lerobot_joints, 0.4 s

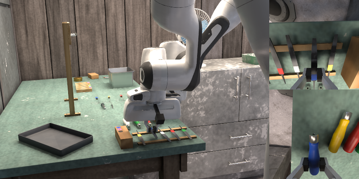R joints 27 35 2 106 4 33 52, 634 -34 39, 6 10 -99, 45 89 12, 21. L joints -16 23 34 133 -31 30 4, 543 179 36, 3 3 -100, 64 76 5, 11. Camera -42 993 424, 61 -76 -24, -78 -62 -3
{"right_j1.pos": 27.3, "right_j2.pos": 35.0, "right_j3.pos": 2.0, "right_j4.pos": 106.3, "right_j5.pos": 4.4, "right_j6.pos": 33.2, "right_j7.pos": 52.2, "right_grip.pos": 26, "left_j1.pos": -15.9, "left_j2.pos": 22.8, "left_j3.pos": 34.3, "left_j4.pos": 133.3, "left_j5.pos": -31.3, "left_j6.pos": 30.0, "left_j7.pos": 3.6, "left_grip.pos": 14}

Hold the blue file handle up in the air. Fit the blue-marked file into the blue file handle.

{"right_j1.pos": 23.1, "right_j2.pos": 34.8, "right_j3.pos": 8.4, "right_j4.pos": 102.1, "right_j5.pos": 11.8, "right_j6.pos": 27.7, "right_j7.pos": 47.5, "right_grip.pos": 0, "left_j1.pos": -31.6, "left_j2.pos": 21.4, "left_j3.pos": 48.5, "left_j4.pos": 129.9, "left_j5.pos": -9.9, "left_j6.pos": 40.1, "left_j7.pos": -13.9, "left_grip.pos": 0}
